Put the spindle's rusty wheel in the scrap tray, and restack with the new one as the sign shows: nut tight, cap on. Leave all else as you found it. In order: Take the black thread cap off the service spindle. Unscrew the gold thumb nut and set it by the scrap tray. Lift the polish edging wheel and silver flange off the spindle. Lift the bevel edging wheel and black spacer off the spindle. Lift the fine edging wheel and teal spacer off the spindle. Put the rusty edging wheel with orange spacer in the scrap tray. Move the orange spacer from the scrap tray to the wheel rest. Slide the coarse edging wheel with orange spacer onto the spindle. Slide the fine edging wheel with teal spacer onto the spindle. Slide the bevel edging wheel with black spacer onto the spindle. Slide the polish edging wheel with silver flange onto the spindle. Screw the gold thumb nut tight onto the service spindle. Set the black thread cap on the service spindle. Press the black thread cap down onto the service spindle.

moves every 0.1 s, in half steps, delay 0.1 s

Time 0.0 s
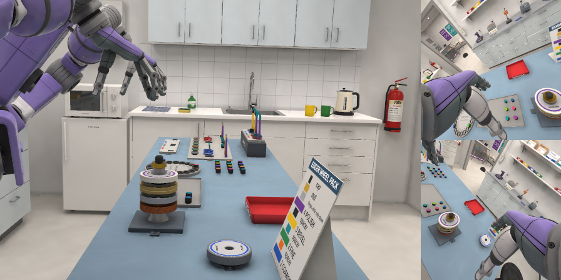C510 R457516486500600500592500538096t515488623i521606624m504606625r487607622e409492410 L454519574500600500407500462096t515512623i521394624m504394625r487393622e385511609

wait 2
Li501500500r500511501
Li502500500m501500500r500542494
Li502500500m502500500r502563467
Lr503551448
Lr503524456
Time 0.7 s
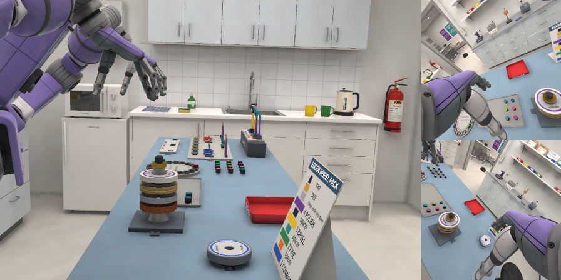C510 R457516486500600500592500538096t515488623i521606624m504606625r487607622e409492410 L454519574500600500407500462096t515512623i523395624m505394625r488449603e385511609

Lr501504478
Lr500501493
Lr500499495
B500501497
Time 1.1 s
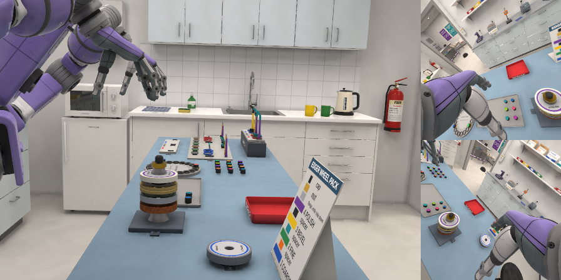C510 R457516486500600500592500538096t515488623i521606624m504606625r487607622e409492410 L454519574500600500407500462096t515512623i523394624m506394625r490461569e385511609

B501503490
B501507479
B502511467
B503514458
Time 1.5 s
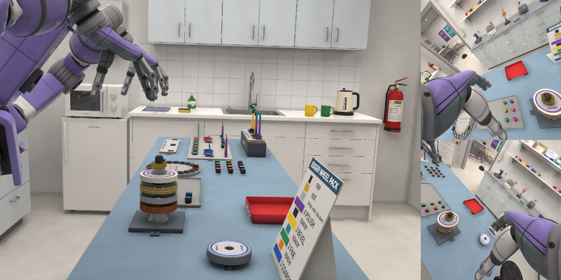C510 R456516484500600500594500534096t515488623i521606624m504606625r487607622e404492409 L457519572500600500406500466096t515512623i523394624m506394625r490459566e390511610

B503516448
B504518440
B505521432
B505523427
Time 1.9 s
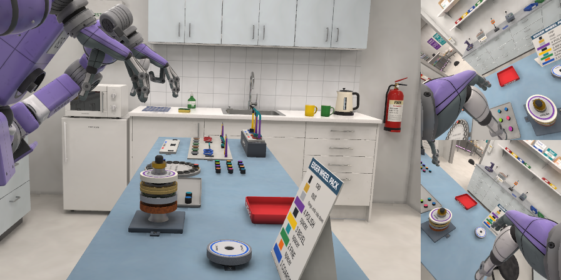C510 R451516475500600500598500519096t515488623i521606624m504606625r487607622e387493410 L466519561500600500402500481096t515512623i523394624m506394625r490459566e408511609

B505524424
B506526419
B506526418
B506526418
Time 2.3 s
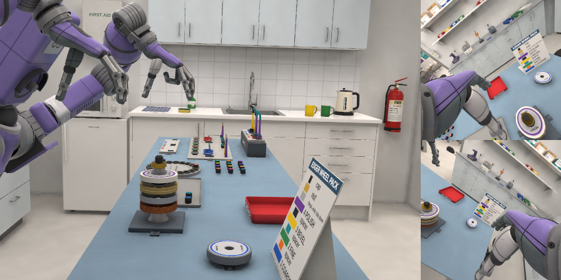C510 R442516463500600500600500496096t515488623i521606624m504606625r487607622e364493415 L476519544500600500400500504096t515512623i523394624m506394625r490459566e432511604

B506525421
B506524423
B506523426
B505521433
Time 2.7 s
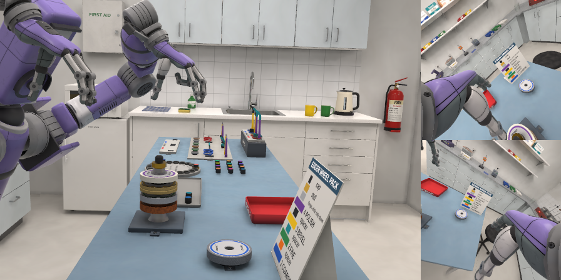C510 R430516454500600500596500471096t515488623i521606624m504606625r487607622e345493425 L483519523500600500405500530096t515512623i523394624m506394625r490459566e453511594

B504519439
B503516448
B503513458
B502510467
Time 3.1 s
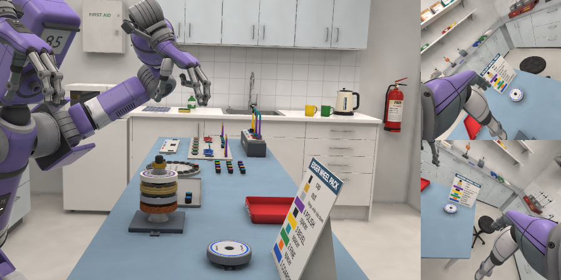C510 R422516449500600500590500457096t515488623i521606624m504606625r487607622e332493434 L485519511500600500410500543096t515512623i523394624m506394625r490459566e466511584

B501507477
B500504489
hold
hold
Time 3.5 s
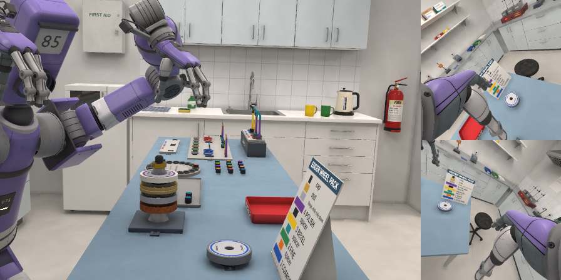C510 R418516448500600500588500452096t515488623i521606624m504606625r487607622e329492437 L485519506500600500412500548096t515512623i523394624m506394625r490459566e469511581

hold
hold
hold
L495494511500506500500t500497501i501506501m500503500
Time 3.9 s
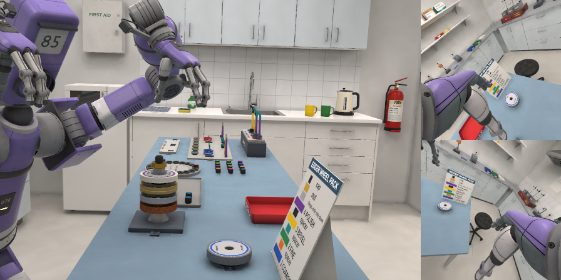C510 R418516448500600500588500452096t515488623i521606624m504606625r487607622e329492437 L485519506500600500412500548096t515512623i523394624m506394625r490459566e469511581

L491492523500512500500t500491501i501512501m500509500
L485504540500520500500t500488501i500514501m500512500
L480522551500526500500t500488500i500512500m500512500
L477536555500530500500t500489500i500511500m500512500
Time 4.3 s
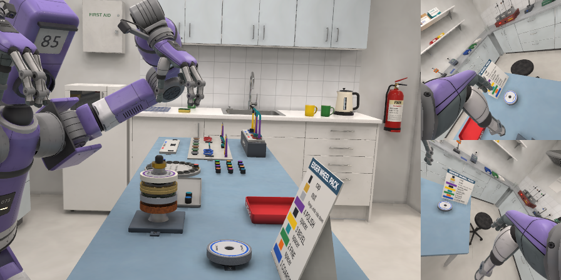C510 R418516448500600500588500452096t515488623i521606624m504606625r487607622e329492437 L482520513500600500420500560077t515500624i524410626m506406625r490459566e469515590

L477542555500534500500t500487500i500511500m500512500
L478546553500536502500t500486500i500512500m500512500
L480548551500536502500t500488500i500512500m500512500
L482548547500536500500t500490500i500512500m500512500
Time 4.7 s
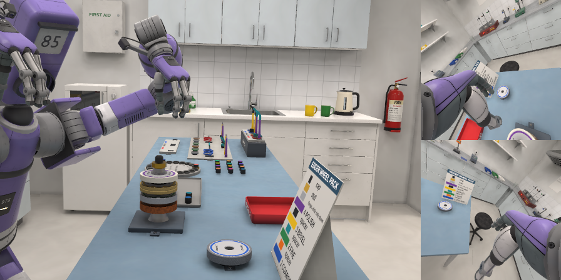C510 R418516448500600500588500452096t515488623i521606624m504606625r487607622e329493437 L477530524500600500438500578047t515485624i524424626m506421625r490459566e467526604

L481548543500536500500t500491500i500506500m500512500
L483552542500536502500t500492500i500505500m500505500
L483556542502536502500t500497500i500502500m500504500
L485562540500534500500t500497500
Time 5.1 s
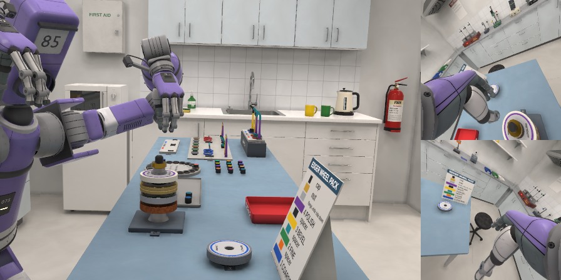C510 R418516448500600500588500452096t515488623i521606624m504606625r487607622e329493437 L473541534500600500460500592029t515476624i524432626m506431625r490459566e462536617

L486566536500532500500t500492498i499505498m500506498r500500499
L489566526500528502500t500498500i500500499m500501500r500501500
L494558515500520502500i500499500
L499544504500510500500r500500501
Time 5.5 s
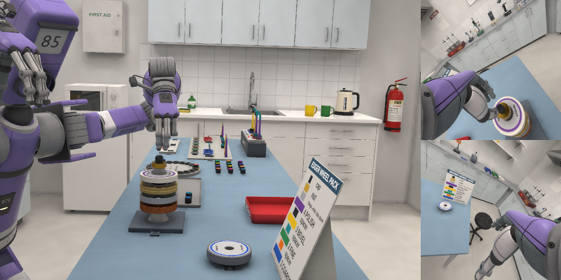C510 R418516448500600500588500452096t515488623i521606624m504606625r487607622e329493437 L471555539500600500479500598024t515473624i523433625m506434625r490460566e454543626

L500528500
L500516500
hold
hold
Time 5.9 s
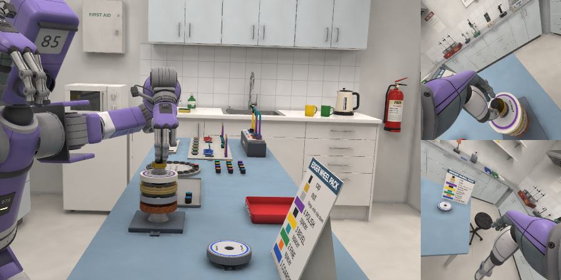C510 R418516448500600500588500452096t515488623i521606624m504606625r487607622e329492437 L471558539500600500480500598026t515474624i524432625m506433625r490460566e453544628

hold
L500502500
L498506500
L498510500
L498512500
L498512500
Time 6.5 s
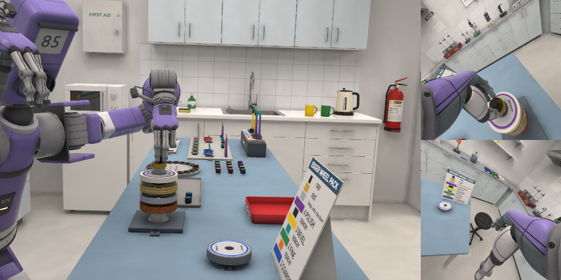C510 R418516448500600500588500452096t515488623i521606624m504606625r487607622e329492437 L471560539500600500480500598026t515474624i524432625m506433625r490460566e452544628

L498512498
L500500500m501499501
hold
Lm501498501
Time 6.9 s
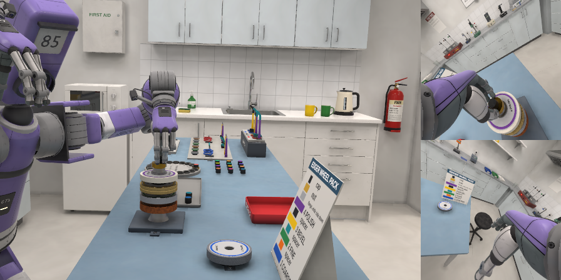C510 R418516448500600500588500452096t515488623i521606624m504606625r487607622e329492437 L471560539500600500480501598026t515474624i524432625m506433625r490460566e452544628

hold
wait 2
L498498498t500495500i500504500m500504500
L498496498m500505500
Lt500495500i500504500m500505500
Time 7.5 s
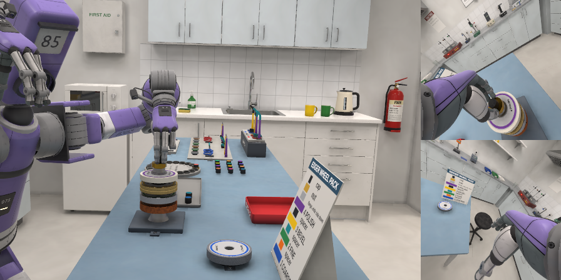C510 R418516448500600500588500452096t515488623i521606624m504606625r487607622e329492437 L470560539500600500480500598020t515471625i524435625m507436625r490460566e452544628

Lt500500499i500505500m500505500
L500500500t500501500m500505500
L500502500m500505500
Lt501492498i499502499m499502498r500500499
Lt502478493i498508496m499508495r500500497
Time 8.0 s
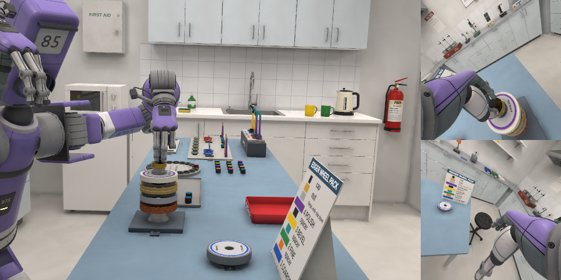C510 R418516448500600500588500452096t515488623i521606624m504606625r487607622e329492437 L470560539500600500480500598016t515470624i523439625m506440625r490460566e452544628

Lt503468487i498514494m499513492
Lt503468486i498516494m499515493r500500497
Lr500500497
Li497516494r500500497
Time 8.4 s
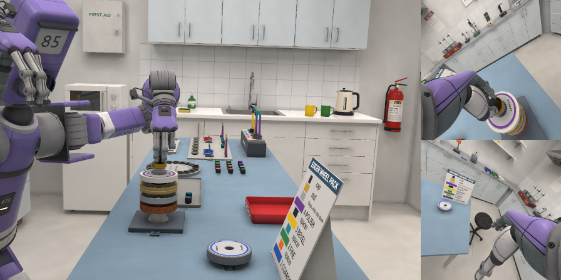C510 R418516448500600500588500452096t515488623i521606624m504606625r487607622e329492437 L470560539500600500480500598012t515467624i524439625m505442624r490460562e452544628

L500498498r500500497
Lr500500497
hold
Lr500499497
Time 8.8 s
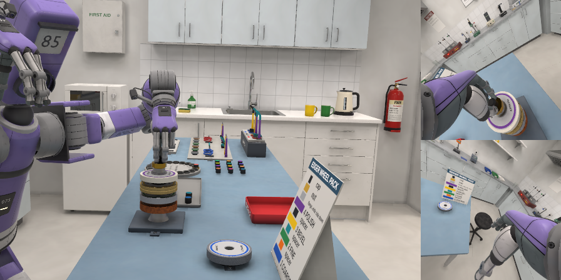C510 R418516448500600500588500452096t515488623i521606624m504606625r487607622e329492437 L470560539500600500480500598012t515467624i524440625m505442624r490460559e452544628

L500496498
L500494498
Lr499499499
L500492498500500500500
L500490498
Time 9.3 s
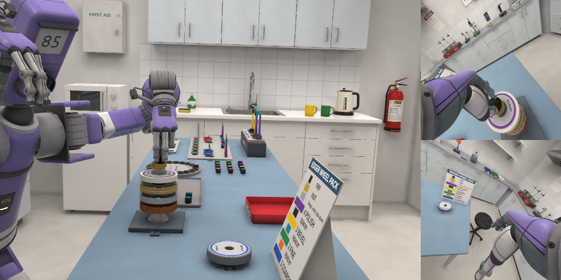C510 R418516448500600500588500452096t515488623i521606624m504606625r487607622e329492437 L470560539500600500480500598012t515467624i524439625m505442624r490458556e452544628

L500488498
L500486498
L500484498
L500486500
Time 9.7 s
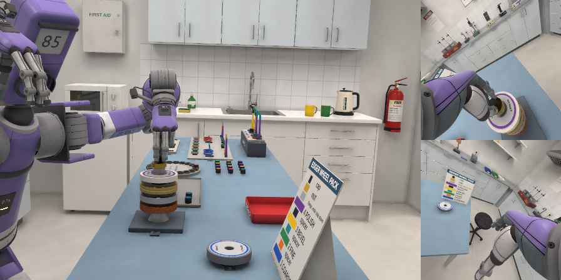C510 R418516448500600500588500452096t515488623i521606624m504606625r487607622e329492437 L470558539500600500480500598011t515467624i524440625m505442624r489458556e453544627

L500494500t502470487i496517493m501513493r500499500
L500494500
hold
hold
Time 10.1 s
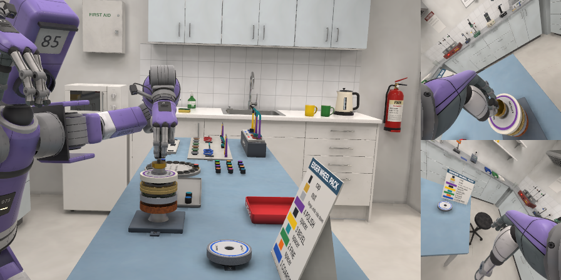C510 R418516448500600500588500452096t515488623i521606624m504606625r487607622e329492437 L470557539500600500480500598012t514467623i523439625m506441625r489457556e454543627

hold
L504486500t502476490i498513495m499510495
L510476501500502500500t502480493i499511496m500508496
L530488498500504500500t502483494i499510496m500507497
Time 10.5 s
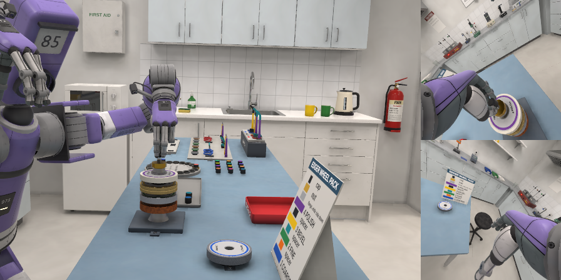C510 R418516448500600500588500452096t515488623i521606624m504606625r487607622e329492437 L471555539500600500480500598012t513467623i523439625m506441625r489457556e455543626

L552514496500506500500t502486496i498509497m500506498
L568538496500510502500t502487496i498508497m500505498
L574556497500512500500t502488496m500506497
L574568495500512498500t502488497
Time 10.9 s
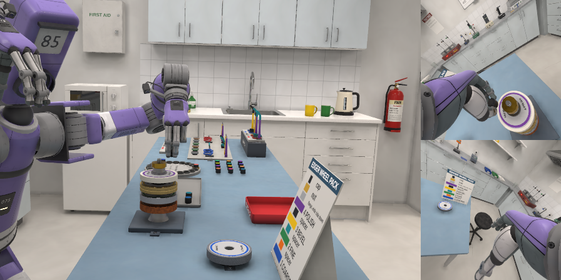C510 R418516448500600500588500452096t515488623i521606624m504606625r487607622e329492437 L482559538499600500486500599013t513468624i524439625m506440625r489457556e458545623

L570576495500514498500t502489497m500505498
L564582496500514500500i498507498
L556588497500514500500e512518486
L548592496500512498500e511516489
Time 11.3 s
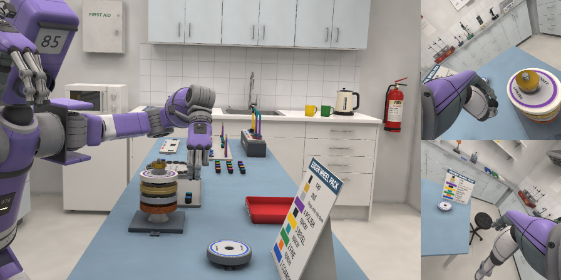C510 R418516448500600500588500452096t515488623i521606624m504606625r487607622e329492437 L496575537499600500496500600013t513468624i524440625m506440625r489457556e461550620

L538592497500512498500t502489497
L526584499500510498500t503489497
L516574500500508498500
L508556501m500504499
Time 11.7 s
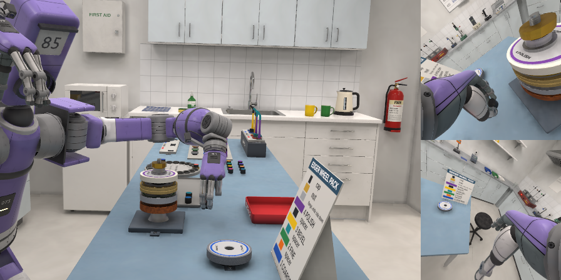C510 R418516448500600500588500452096t515488623i521606624m504606625r487607622e329493437 L504594537500600500505500600014t514469624i524439625m506441625r489457556e462554618

L502542500500502500500
L500528500
L500518500
hold
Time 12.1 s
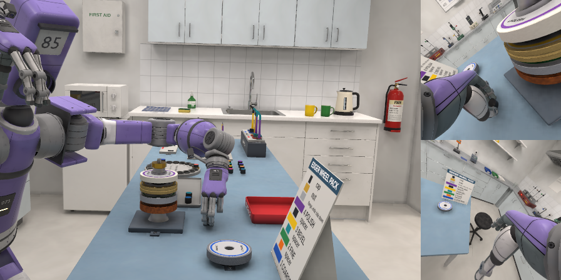C510 R418516448500600500588500452096t515488623i521606624m504606625r487607622e329493437 L504602537500600500506500600014t515469624i524439625m506441625r489457556e462556618

hold
hold
L500502500t501494499i499504499m500502499
Lt499500500i500501500m500501500
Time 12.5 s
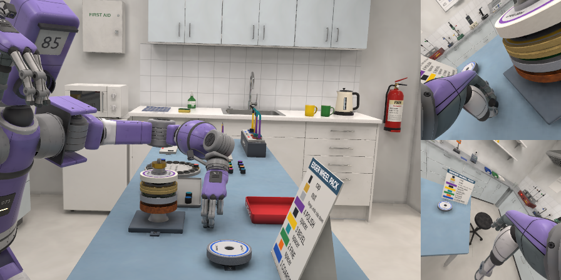C510 R418516448500600500588500452096t515488623i521606624m504606625r487607622e329493437 L504603537500600500506500600014t515469624i524439625m506441625r489457556e462556618

Lt500501500i500499500m500499500
Lt500502500i500498500m500498500
L500502500t500502500i500498500m500497500
Lt500503500i500497500m500497500
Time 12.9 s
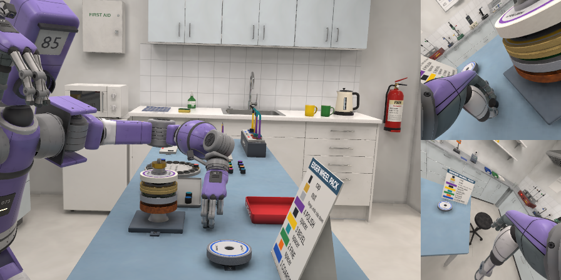C510 R418516448500600500588500452096t515488623i521606624m504606625r487607622e329493437 L504603537500600500506500600017t515470624i524437625m506439625r489457556e462556618

Lt500510500i500491500m500488500r500502504
L500498500t501518500i500483500m500481500r500501505
L500486500500502500500t501522500i499479499m500481500r500501505
L500468500t501513500i499487500r501501505
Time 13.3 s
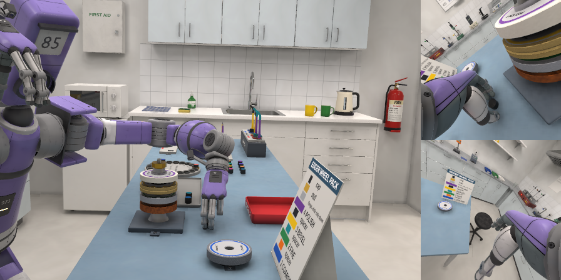C510 R418516448500600500588500452096t515488623i521606624m504606625r487607622e329493437 L504602537500600500507500600050t515486624i524421625m506421625r489458561e463556618

L496450500500508500500t500502500i500498500m500498500r501501505
L492434499500514500500t500496500r500501504
L484422500500520500500i500504500
L474412501500524500500i500502500m500501500
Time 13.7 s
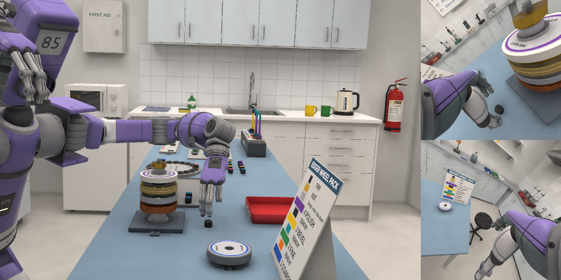C510 R418516448500600500588500452096t515488623i521606624m504606625r487607622e329493437 L502587537500600500518500598053t515488624i524419625m506419625r490460566e464553616

L462410503500528500500e507472491
L452410504502530500500
L444416505502532500500
L438420504500532502500
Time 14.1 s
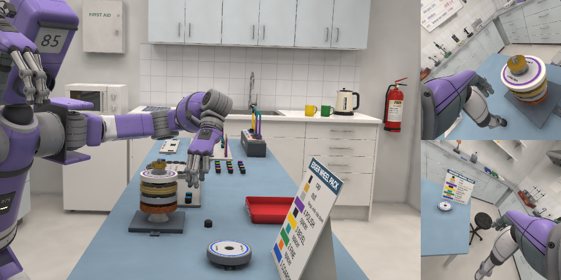C510 R418516448500600500588500452096t515488623i521606624m504606625r487607622e329492437 L493570538501600500537499593053t515487624i524420625m506419625r490460566e465548614

L430426505500532502500
L422436505500530502500
L420458506500526502500
L422480505500522502500e491488511
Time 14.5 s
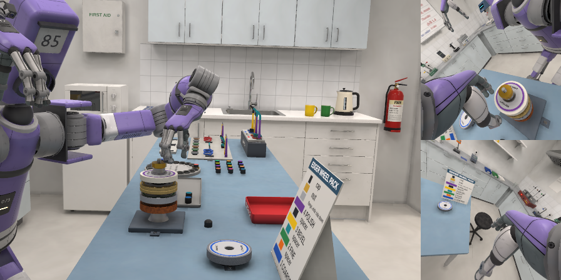C510 R418516448500600500588500452096t515488623i521606624m504606625r487607622e329492437 L477557539500600500556500583053t515487624i524420625m506419625r490460566e465545614

L446512503500516502500
L476536501500510500500
L494542501
L500530500
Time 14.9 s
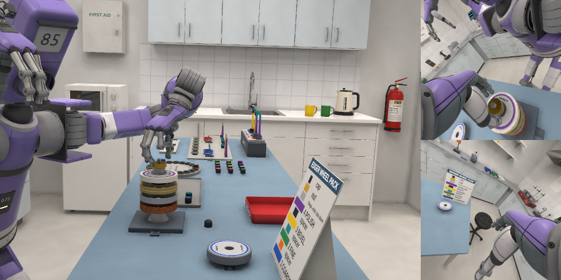C510 R418516448500600500588500452096t515488623i521606624m504606625r487607622e329492437 L470562540501600500563499578053t515487624i524420625m506419625r490460566e463546617

L502514500
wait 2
Lt500497500i500503500m500503500
Lt500495500i500505500m500505500
Li500505500m500505500
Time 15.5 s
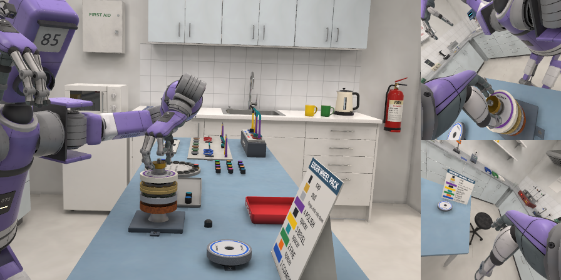C510 R418516448500600500588500452096t515488623i521606624m504606625r487607622e329492437 L470564539500600500563499578050t516486624i524421625m506421625r490460566e463546617

Lt499496500i500505500m500505500
Lt499496500i500505500m500505500
Li500505500m500505500
Lt500496500i500505500m500505500
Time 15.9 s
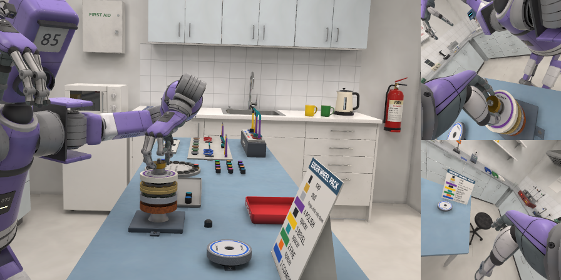C510 R418516448500600500588500452096t515488623i521606624m504606625r487607622e329492437 L470564539500600500563499578039t515481624i524427625m506427625r490460566e463546617

Lt500496500i500499500m500500499
Lt500496500i500499500m500499500
Lt501493499i499505499m500505499
Lt502477494i499514497m499514496r500500498
Lt504462485i498522493m499522491r500500497
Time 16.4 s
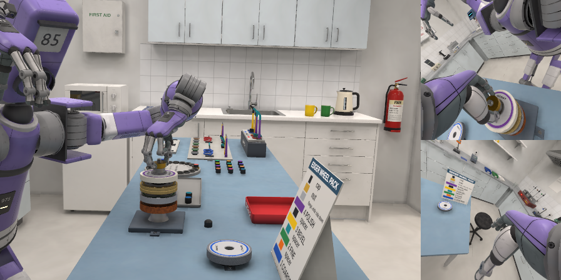C510 R418516448500600500588500452096t515488623i521606624m504606625r487607622e329492437 L470564539500600500563500578033t515477624i524429625m506429625r490460565e463546617

Lt505459482i497523492m499522490
Lt505458482i497523493m500523491r500500497
Lr500500497
hold
Lm498523490r500499497
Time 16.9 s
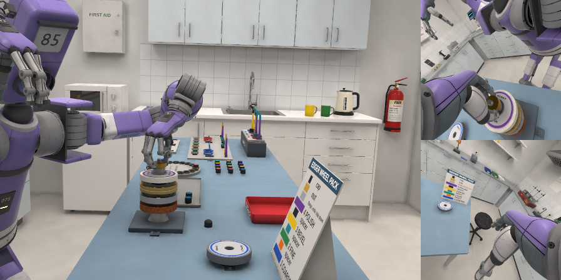C510 R418516448500600500588500452096t515488623i521606624m504606625r487607622e329492437 L470564539500600500563500578030t515476624i526431625m507430625r490460561e463546617

L498500502500498500500
L498500500500486502500
L500500500500474502500t506458481r500499497
L500500498500460500500
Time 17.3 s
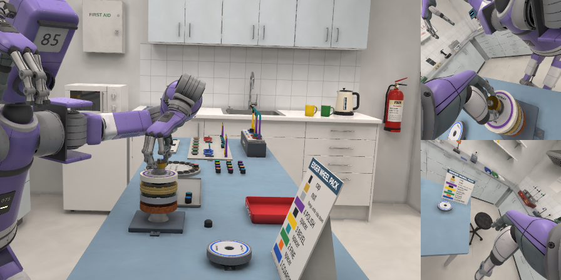C510 R418516448500600500588500452096t515488623i521606624m504606625r487607622e329492437 L470564540500600501557500582030t512476624i525432625m504430625r490459558e461546619

L500500498500448498500
L502500498500434498500t512458481m501523490r500499499
L504500498500422500500
L504500498500412500500t516458481
